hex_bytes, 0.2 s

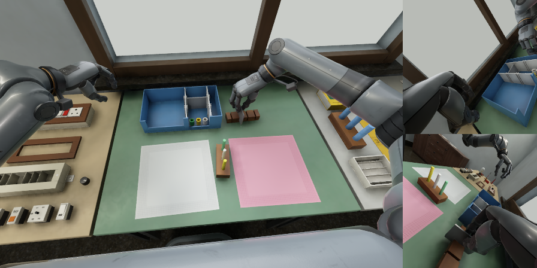R 149 518 477, -8 100 -1, -98 -8 -18, 2, tips 17 37 124, 24 55 125, 6 56 125, -13 40 67. L -284 380 418, 13 94 31, -36 33 -87, 30, tips 17 -23 124, 26 -70 125, 6 -70 124, -13 -41 67. Base. Camera 1362, 0 83 56, 100 0 0

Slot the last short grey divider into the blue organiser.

800800800800800800FFF80080080180980C7F88007E9800800800800800800800800800800AF5800800800800800800800800800800800800800800800
